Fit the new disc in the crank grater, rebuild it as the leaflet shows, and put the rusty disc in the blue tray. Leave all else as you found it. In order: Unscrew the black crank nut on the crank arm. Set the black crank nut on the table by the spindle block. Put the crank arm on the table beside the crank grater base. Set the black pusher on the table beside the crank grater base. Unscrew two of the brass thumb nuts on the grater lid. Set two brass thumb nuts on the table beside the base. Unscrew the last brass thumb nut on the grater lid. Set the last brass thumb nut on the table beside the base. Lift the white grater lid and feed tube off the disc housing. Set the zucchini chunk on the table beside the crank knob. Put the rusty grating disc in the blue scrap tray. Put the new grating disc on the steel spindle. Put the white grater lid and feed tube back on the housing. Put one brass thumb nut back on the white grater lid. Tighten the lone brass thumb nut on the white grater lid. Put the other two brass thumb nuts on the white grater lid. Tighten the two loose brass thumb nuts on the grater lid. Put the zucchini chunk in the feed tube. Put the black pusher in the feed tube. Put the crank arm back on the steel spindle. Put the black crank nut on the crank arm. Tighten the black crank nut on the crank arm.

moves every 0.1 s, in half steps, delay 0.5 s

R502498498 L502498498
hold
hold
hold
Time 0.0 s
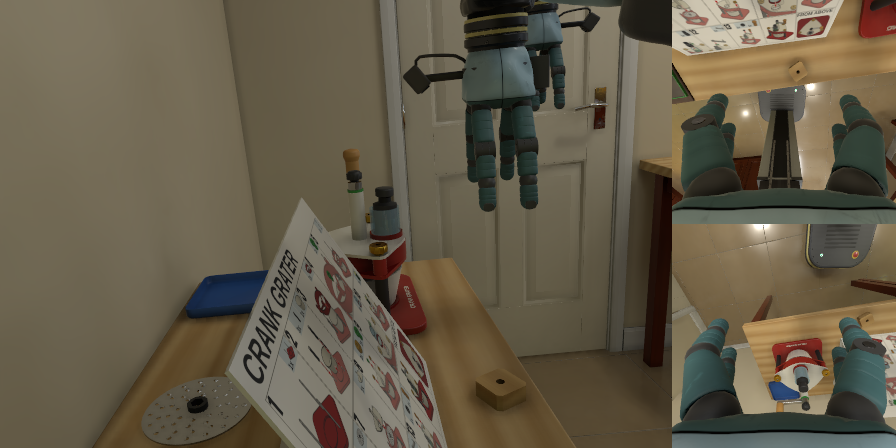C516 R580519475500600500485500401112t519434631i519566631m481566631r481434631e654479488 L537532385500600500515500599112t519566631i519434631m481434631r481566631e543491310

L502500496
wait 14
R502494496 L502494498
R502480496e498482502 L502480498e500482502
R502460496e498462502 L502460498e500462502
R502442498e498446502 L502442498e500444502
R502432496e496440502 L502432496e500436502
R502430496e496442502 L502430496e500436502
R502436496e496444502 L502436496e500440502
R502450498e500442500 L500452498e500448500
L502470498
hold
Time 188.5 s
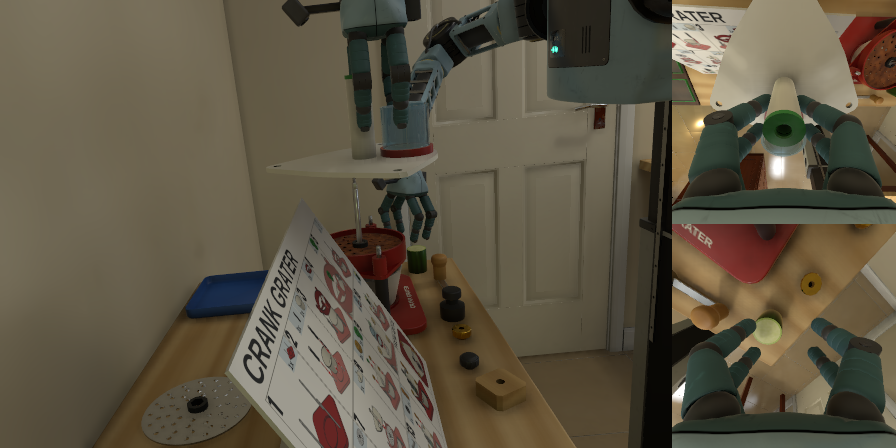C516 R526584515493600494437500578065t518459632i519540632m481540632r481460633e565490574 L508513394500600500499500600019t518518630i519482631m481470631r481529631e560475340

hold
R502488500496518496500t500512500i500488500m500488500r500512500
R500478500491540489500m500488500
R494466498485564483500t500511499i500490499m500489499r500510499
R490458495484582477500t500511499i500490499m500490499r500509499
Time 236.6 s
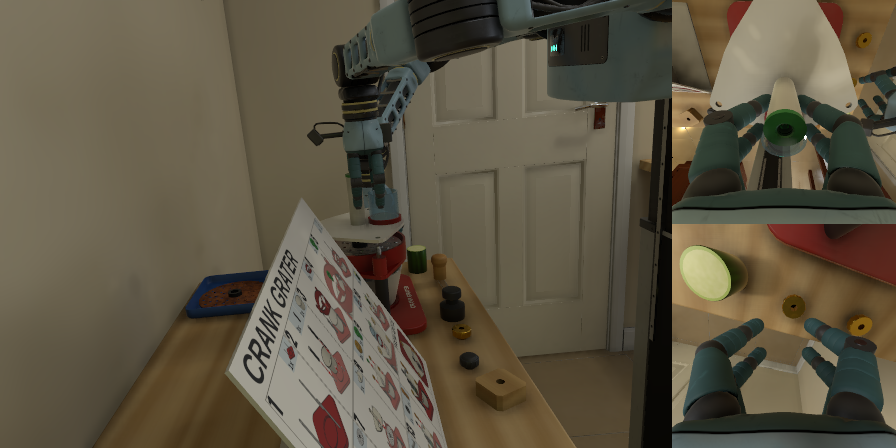C516 R510592521500600500405500470041t519471631i519529631m481529631r481471631e552490565 L505553470500600500498500600020t518518631i519482631m481471630r481530631e531488398

L502502498
L502506498
L502506498
L504508498
L504508498
L504510498
L502512496
R502498498 L502514498
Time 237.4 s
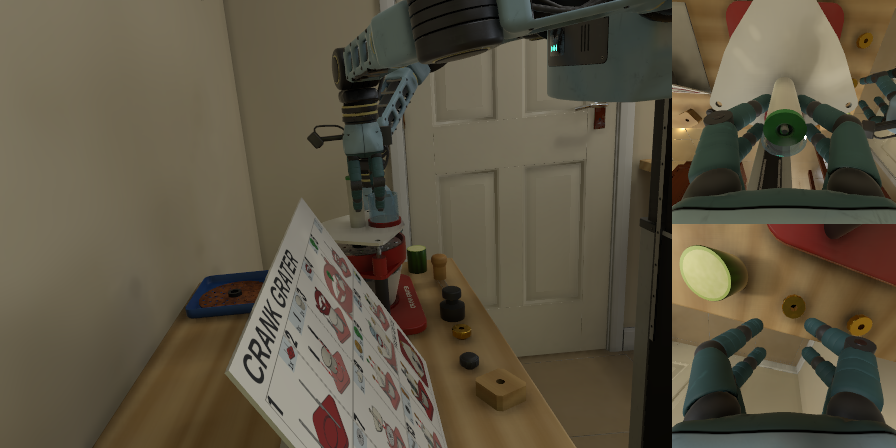C516 R510592521500600500405500470042t519471631i519529631m481529631r481471631e552490565 L505554470500600500498500600020t518518631i519482631m481471630r481530631e531489398

L502512498
L502512498
L502512498
L502510498
L502508498
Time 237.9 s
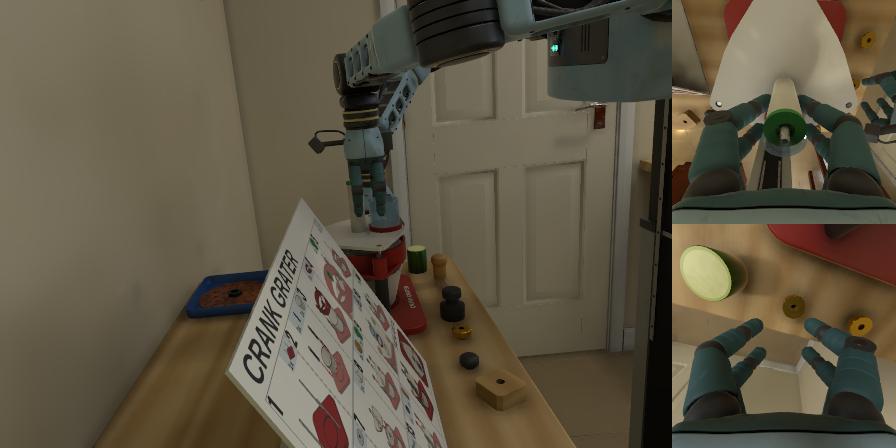C516 R510592521500600500405501470042t519471631i519529631m481529631r481471631e552490565 L505557469500600500498500600020t518518631i519482631m481471630r481530631e531490398

hold
hold
L502498498500500500500
hold
hold
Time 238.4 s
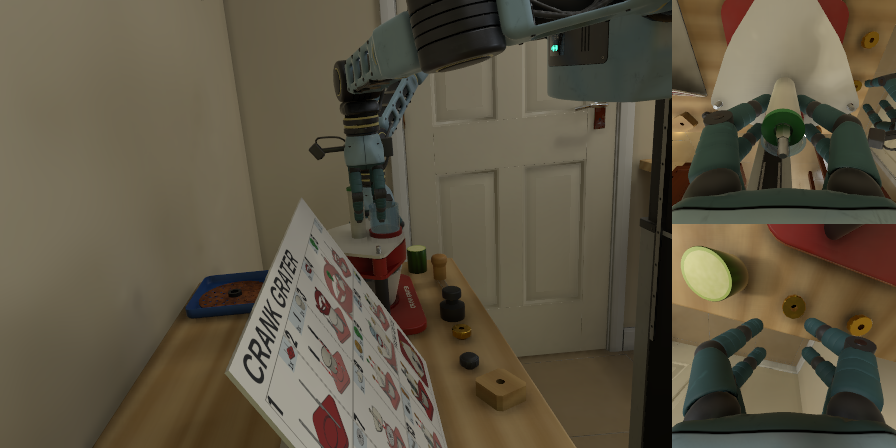C516 R510591521500600500405500470042t519471631i519529631m481529631r481471631e552490565 L505559469500600500498500600019t518518631i519482631m481470631r481529630e531491398

hold
hold
hold
L502498498
hold
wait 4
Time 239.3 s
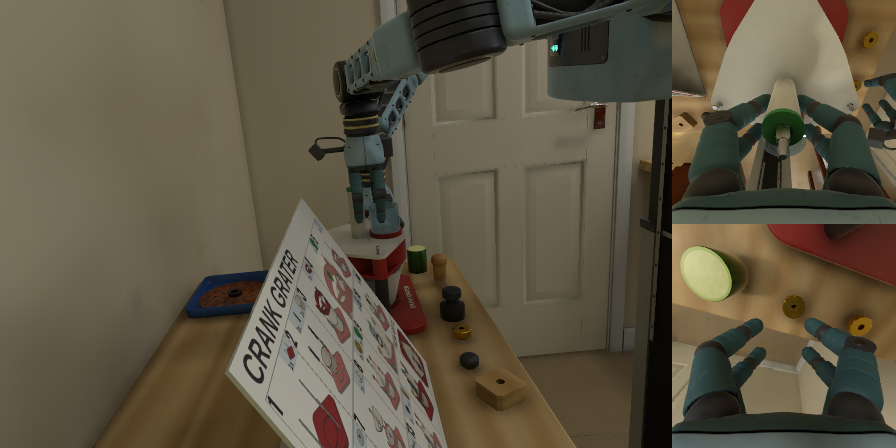C516 R510591521500600500405500470042t519471631i519529631m481529631r481471631e552490565 L505559469500600501498499600019t518518631i519482631m481470631r481529630e531491398

hold
L502500498500500500500t500490497i501517493m501519495r501481495
Lt500499500i500502500m500502500r500498500
Lt500502500i500498500m500498500r500502500
Lt500504500i500497500m500497500r500504500
Lt500513500i500488499m500492500r500509500
Lt500523500i500476499m500481500r500518500
Lt500518500i500481500m500487500r500513501
Lt500509500i500489500m500496500r500504500
Li500497500m500504500r500496500
Lm500505500
